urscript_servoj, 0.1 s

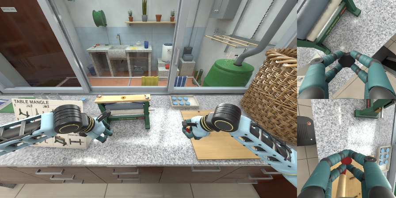R joints 22 59 -22 138 61 -91 54, 411 -203 190, 36 19 -91, 93 -3 36, 0, tips 20 0 128, 19 7 131, -19 5 129, -19 -6 130. L joints 78 75 -82 139 70 -72 105, 414 203 192, 37 -15 -91, -74 -65 -19, 16, tips 19 16 130, 19 -16 130, -19 -17 131, -19 18 131. Torso joints 843. Base. Camera 138 -1 633, 76 -1 -65, -2 -100 0
servoj([0.3793, 1.0323, -0.3818, 2.4155, 1.0595, -1.5968, 0.9422]) # right
rq_move(255) # right
set_thumb([0.020, 0.000, 0.128]) # right
set_index([0.019, 0.007, 0.131]) # right
set_middle([-0.019, 0.005, 0.129]) # right
set_ring([-0.019, -0.006, 0.130]) # right
servoj([1.3639, 1.3168, -1.4251, 2.4174, 1.2134, -1.2601, 1.8260]) # left
rq_move(219) # left
set_thumb([0.019, 0.016, 0.130]) # left
set_index([0.019, -0.016, 0.130]) # left
set_middle([-0.019, -0.017, 0.131]) # left
set_ring([-0.019, 0.018, 0.131]) # left
set_torso([0.843])
set_base([0.000, 0.000, 0.0000])

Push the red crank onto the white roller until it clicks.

servoj([0.3811, 1.0264, -0.3814, 2.4237, 1.0568, -1.5942, 0.9496]) # right
set_thumb([0.019, 0.012, 0.122]) # right
set_index([0.019, -0.017, 0.117]) # right
set_middle([-0.019, -0.014, 0.117]) # right
set_ring([-0.019, 0.015, 0.118]) # right
servoj([1.3641, 1.3181, -1.4248, 2.4186, 1.2138, -1.2596, 1.8260]) # left
rq_move(254) # left
set_thumb([0.017, -0.013, 0.115]) # left
set_index([0.023, 0.027, 0.095]) # left
set_middle([-0.015, 0.030, 0.093]) # left
set_ring([-0.015, -0.029, 0.092]) # left
set_base([0.000, 0.000, 0.0001])
